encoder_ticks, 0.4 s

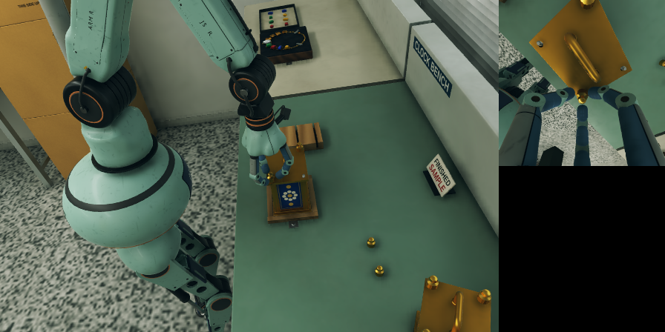R joints 36 20 132 5 25 46, 287 -211 150, 0 0 -100, 6 -100 0, 25, tips 0 -21 146, 18 9 146, -17 11 146. Torso joints 322. Base. Camera 121 -826 755, 15 73 -66, 93 -34 -17
2457,2276,3549,2106,2336,2570,25,0,-21,146,18,9,146,-17,11,146,322,0,0,2048

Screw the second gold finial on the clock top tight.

2457,2285,3550,2108,2326,2567,26,0,-21,146,18,10,146,-18,11,146,322,0,0,2048
